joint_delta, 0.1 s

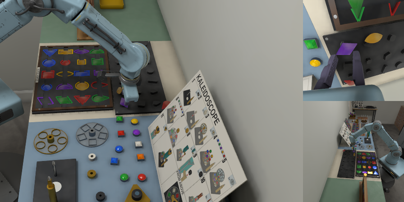R joints 54 43 6 89 -10 67 -42, 439 -389 857, 5 24 -97, 49 84 23, 34. Torso joints 443. Base. Camera -188 -1061 1672, 56 48 -68, 71 -70 8

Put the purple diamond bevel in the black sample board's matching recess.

R443519422458510571687500 B500500500
